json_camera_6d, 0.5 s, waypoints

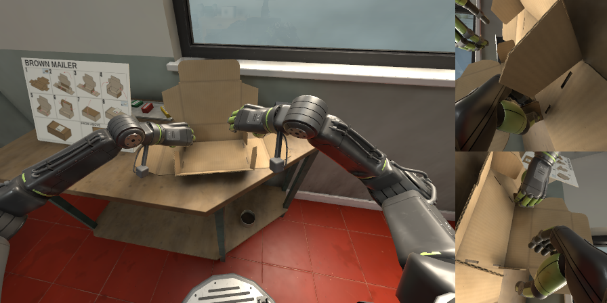R 62 -62 513, 10 10 99, -95 -30 12, 64, tips 15 7 124, 21 86 126, 4 86 125, -12 87 122, -27 88 109. L -157 -33 595, -9 4 100, -99 7 -9, 0, tips 16 -39 124, 21 -50 126, 5 -51 124, -12 -51 121, -27 -50 109. Base. Head -5 44. Camera 422, 0 -72 -69
{"right": {"position": [0.062, -0.062, 0.513], "rotation": [-0.306, 0.950, -0.062, -0.947, -0.297, 0.123], "gripper": 0.064, "thumb": [0.015, 0.007, 0.124], "index": [0.021, 0.086, 0.126], "middle": [0.004, 0.086, 0.125], "ring": [-0.012, 0.087, 0.122], "little": [-0.027, 0.088, 0.109]}, "left": {"position": [-0.157, -0.033, 0.595], "rotation": [0.077, 0.997, -0.031, -0.993, 0.074, -0.094], "gripper": 0.000, "thumb": [0.016, -0.039, 0.124], "index": [0.021, -0.050, 0.126], "middle": [0.005, -0.051, 0.124], "ring": [-0.012, -0.051, 0.121], "little": [-0.027, -0.050, 0.109]}, "base": [0.000, 0.000, 0.000], "head": [-0.092, 0.764]}

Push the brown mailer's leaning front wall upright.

{"right": {"position": [0.049, -0.065, 0.478], "rotation": [-0.655, 0.722, -0.223, -0.745, -0.570, 0.346], "gripper": 0.064, "thumb": [0.015, 0.007, 0.124], "index": [0.021, 0.086, 0.125], "middle": [0.004, 0.086, 0.125], "ring": [-0.012, 0.087, 0.122], "little": [-0.027, 0.088, 0.109]}, "left": {"position": [-0.158, -0.033, 0.596], "rotation": [0.077, 0.997, -0.024, -0.993, 0.074, -0.094], "gripper": 0.000, "thumb": [0.021, -0.076, 0.102], "index": [0.018, -0.025, 0.112], "middle": [0.005, -0.043, 0.120], "ring": [-0.012, -0.049, 0.120], "little": [-0.027, -0.050, 0.109]}, "base": [0.000, 0.000, 0.000], "head": [-0.092, 0.764]}
